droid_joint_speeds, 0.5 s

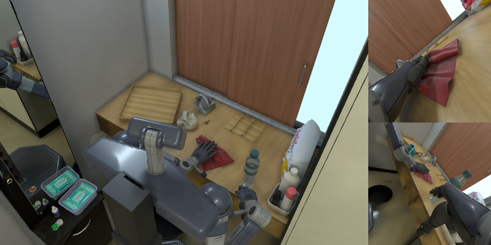R joints -50 -25 92 136 77 -100 -41, 293 -231 932, 15 15 -98, 71 67 21, 96, tips 15 -12 123, 21 105 125, 4 106 125, -13 107 122, -28 104 102. L joints 42 52 -123 92 -27 -65 107, 523 100 759, 48 0 -88, -88 -1 -48, 30, tips 55 -104 74, 27 -146 94, 5 -154 102, -17 -144 98, -40 -124 82. Torso joints 551. Base. Camera -453 -498 2235, 55 43 -72, 60 -80 -1

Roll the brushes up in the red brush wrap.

[0.01, 0.00, -0.01, 0.00, 0.00, 0.00, 0.00, 0.00, 0.000, 0.000, 0.000, 0.000, 0.000, 0.000, 0.000, 0.000, 0.000, 0.000, 0.000, 0.000, 0.000, 0.000, 0.000, -0.02, 0.01, 0.03, -0.04, 0.02, 0.03, 0.00, 0.68, 0.000, 0.000, 0.002, 0.000, 0.001, 0.003, 0.000, 0.000, 0.000, -0.002, 0.000, 0.002, 0.000, 0.000, 0.000, 0.001, 0.000, 0.000, 0.000]
